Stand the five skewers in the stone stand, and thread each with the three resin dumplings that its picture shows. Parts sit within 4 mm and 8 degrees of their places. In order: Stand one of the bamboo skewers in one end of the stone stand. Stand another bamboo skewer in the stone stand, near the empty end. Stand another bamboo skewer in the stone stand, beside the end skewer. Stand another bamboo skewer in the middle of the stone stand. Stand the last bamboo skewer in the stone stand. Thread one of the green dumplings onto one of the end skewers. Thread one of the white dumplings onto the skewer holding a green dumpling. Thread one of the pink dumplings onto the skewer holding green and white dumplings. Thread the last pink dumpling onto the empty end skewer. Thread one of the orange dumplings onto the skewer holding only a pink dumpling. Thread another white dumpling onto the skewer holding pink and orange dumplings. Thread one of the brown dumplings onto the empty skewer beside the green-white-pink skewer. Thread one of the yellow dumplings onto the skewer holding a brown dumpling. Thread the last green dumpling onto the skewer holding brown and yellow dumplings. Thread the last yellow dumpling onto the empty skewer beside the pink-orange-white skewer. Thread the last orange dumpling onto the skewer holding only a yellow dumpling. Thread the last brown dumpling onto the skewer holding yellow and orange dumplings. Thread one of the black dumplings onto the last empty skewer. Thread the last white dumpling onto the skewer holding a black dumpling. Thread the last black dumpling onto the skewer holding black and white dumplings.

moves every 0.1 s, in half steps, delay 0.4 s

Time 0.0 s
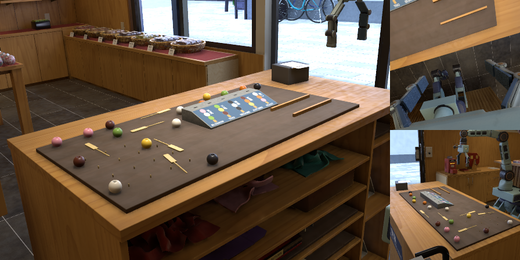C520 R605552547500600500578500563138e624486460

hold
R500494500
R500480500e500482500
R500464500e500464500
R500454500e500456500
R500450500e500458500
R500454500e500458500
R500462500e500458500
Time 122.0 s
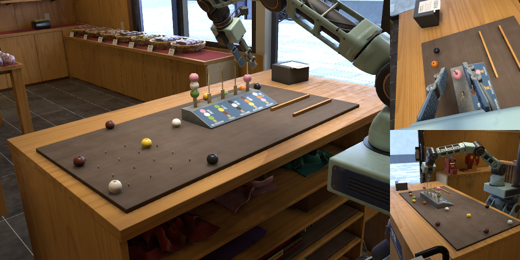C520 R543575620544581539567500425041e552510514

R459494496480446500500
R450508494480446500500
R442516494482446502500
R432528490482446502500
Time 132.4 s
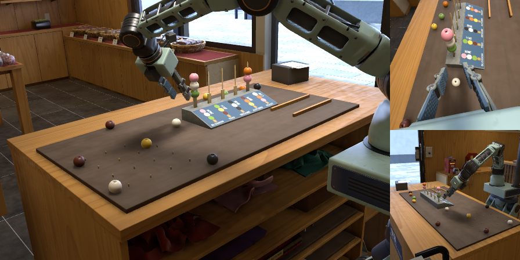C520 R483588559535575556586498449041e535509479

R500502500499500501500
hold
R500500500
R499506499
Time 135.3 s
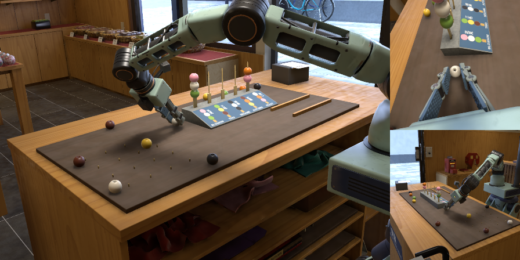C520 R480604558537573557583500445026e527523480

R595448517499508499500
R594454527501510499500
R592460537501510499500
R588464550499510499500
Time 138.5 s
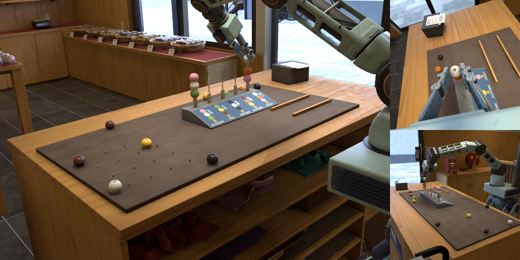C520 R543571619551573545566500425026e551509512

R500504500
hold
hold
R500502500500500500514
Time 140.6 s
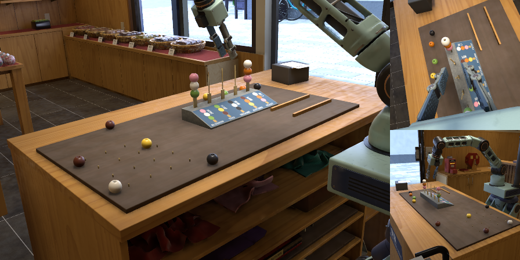C520 R522563597534589531562503422041e553502506

R423516419489502517500
R424516423489504514500
R421520423490504513500
R420522425490502513500
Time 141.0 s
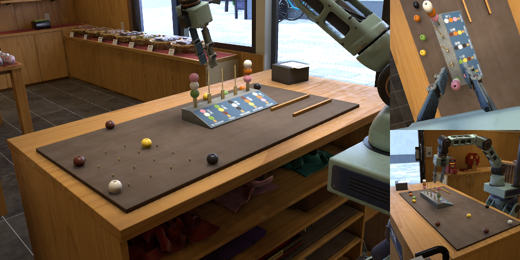C520 R505566580522595520559504419041e552500502

R420522422492502514500
R421526423492504514500
R423528425490502513500
R423528427490502513500
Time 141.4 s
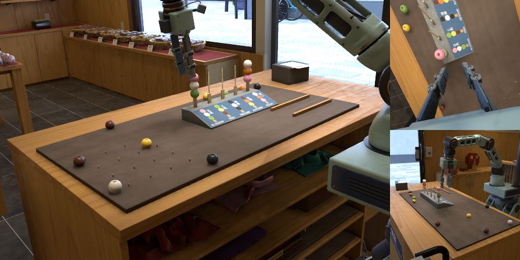C520 R488570562511599513556504418041e548500497

R421528426490504516500
R421528423489504517500
R426530425487502519500
R424532423487504519500
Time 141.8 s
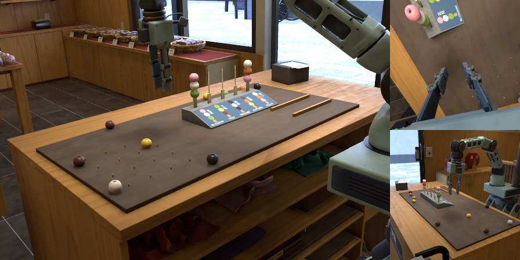C520 R471575545502600506555504416041e544503493

R427530426487504519500
R423532425488504521500
R424534426486504523500
R425536422486504523500
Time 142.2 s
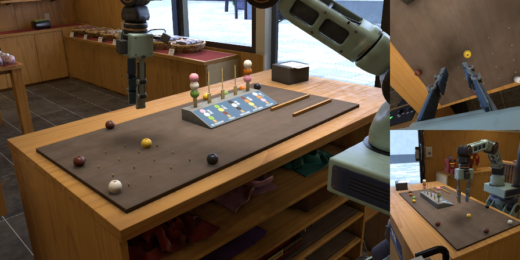C520 R454582529490599498552503415041e539507489

R428536425486504523500
R433534432486504523500
R447532448486504520500
R466528466489504514500
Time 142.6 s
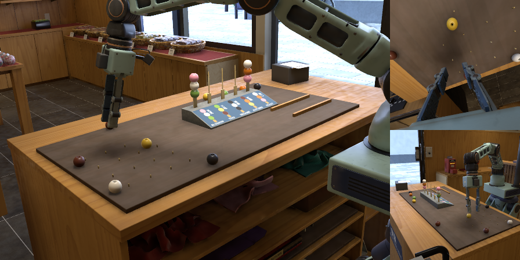C520 R438589512476596489549502413041e536511486

R484516485493502510500
hold
hold
hold
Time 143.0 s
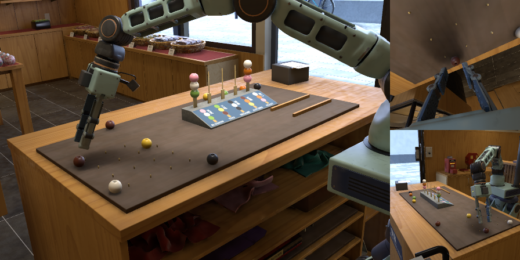C520 R423596497461590480546500411041e533515484

hold
R499510501
R497520503
R499530501
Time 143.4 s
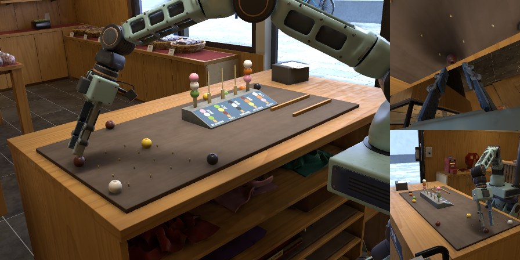C520 R421598495457587478545499411041e533515485

R499530501501500501500
R500528500
R500522500
R500514500
hold
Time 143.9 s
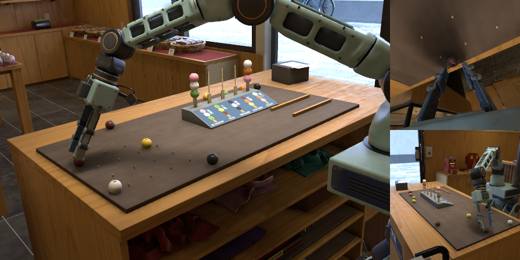C520 R421602495457588478545499411041e532516485

R500502500
hold
hold
hold
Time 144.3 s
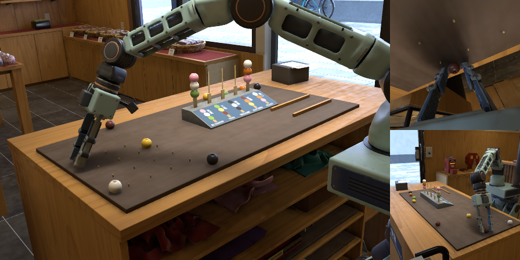C520 R421607495457587478545500411041e532518486

R500500500500500500483
hold
hold
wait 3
R501490501500500500494
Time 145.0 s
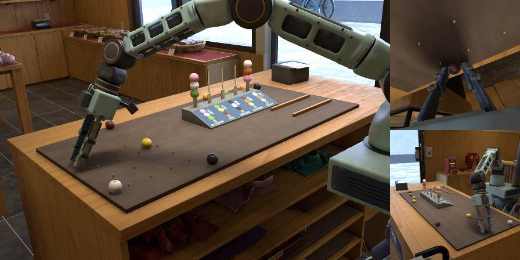C520 R421607495456587478545500411034e531518486

R504472504
R517452517
R533438535
R549432550
R557436559
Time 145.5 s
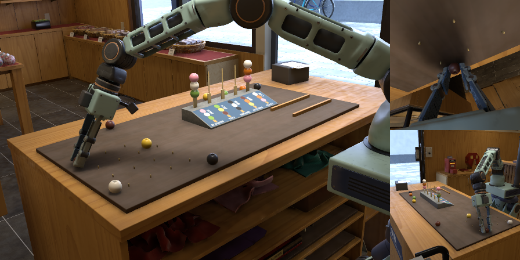C520 R421607495456587478545500411027e532517486

R563442564
R564448569
R566452567e546464531
R567454568
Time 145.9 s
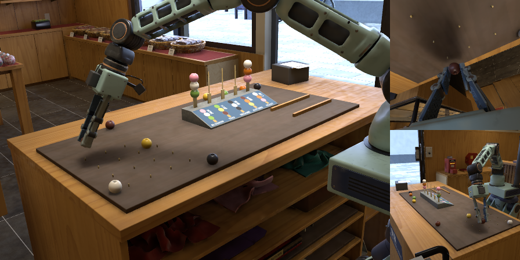C520 R427594502456587479545501411027e538508488

R569456570
R569460570
R569464570
R572466573
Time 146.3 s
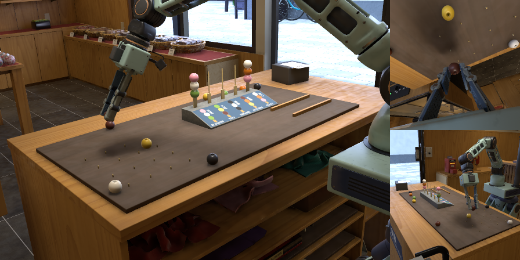C520 R441582517456587478545500411027e549498494

R574470573
R573472571
R572476573
R573478574
